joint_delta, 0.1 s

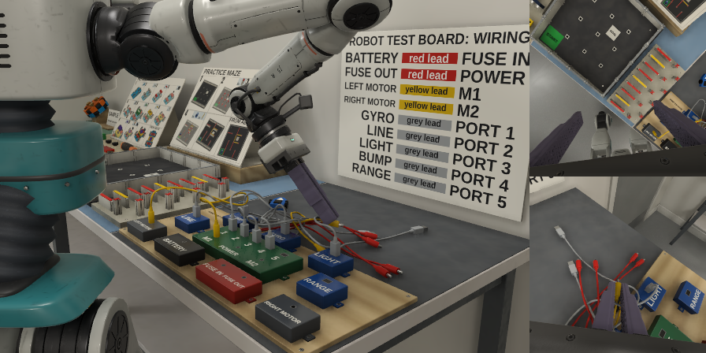R joints 35 107 -73 144 -125 94 -26, 136 -525 73, -25 -57 -78, -95 29 9, 10. L joints 121 1 -95 69 -59 97 -111, 439 -43 330, 0 0 -100, 0 -100 0, 128. Torso joints 337. Base. Camera -709 -447 364, 97 4 -25, 4 -100 0

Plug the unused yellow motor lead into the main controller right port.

R539537568475645528297490 L499500500501500499500500 B500500500
